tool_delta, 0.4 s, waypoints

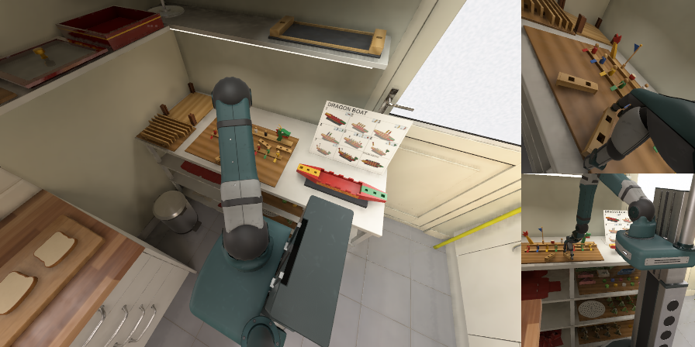R -119 816 639, -9 100 0, 0 0 100, 61, tips 15 -4 124, 15 100 126, 6 44 65. Base. Head -65 55. Camera 1671, 0 82 57, 100 0 0

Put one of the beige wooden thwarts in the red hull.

R477496465500498504485t500519502i500481503m500500498 B500500500
